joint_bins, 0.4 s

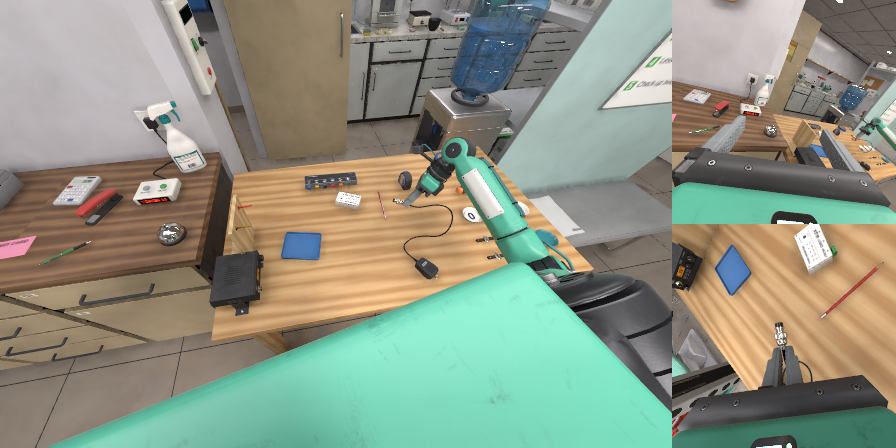R joints 14 46 2 97 77 -101 153, 523 -426 973, 6 49 -87, 64 -69 -34, 6. L joints -17 38 70 106 -62 83 -37, 363 613 1222, 84 -54 -7, -52 -83 21, 110. Torso joints 748. Base. Head -20 53. Camera 123 -25 1531, 57 -21 -80, -34 -94 0

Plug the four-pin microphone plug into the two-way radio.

163 134 58 122 178 132 141 0 128 128 128 128 128 128 128 255 128 128 128 128 128 128
